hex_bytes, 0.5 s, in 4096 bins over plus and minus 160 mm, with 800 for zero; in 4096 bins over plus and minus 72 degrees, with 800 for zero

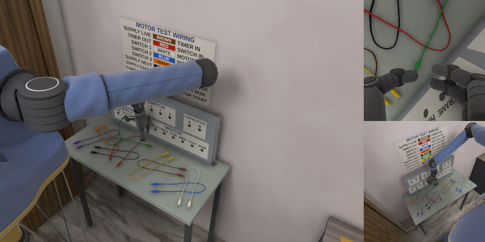R -175 1100 1297, 9 98 17, -2 -16 99, 22, tips 0 -23 158, 15 22 160, -15 21 160. Camera 1178, 2 61 79, 100 -3 0

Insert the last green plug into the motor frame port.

7F1790A418197CB94ADA7800800800800800800800800800
